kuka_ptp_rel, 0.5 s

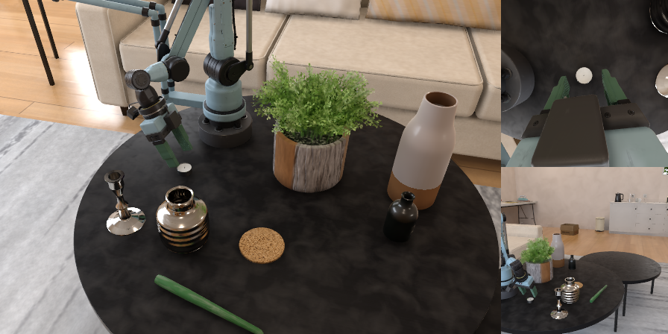R joints 36 0 145 21 102 -118, 205 -58 482, 4 40 -91, 100 -10 0, 64. Camera 1006 341 1159, -75 -20 -63, -25 97 0

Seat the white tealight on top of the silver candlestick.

PTP_REL {A1 -0.98, A2 10.84, A3 13.77, A4 0.22, A5 -0.34, A6 0.91}
GRIP(24.0)
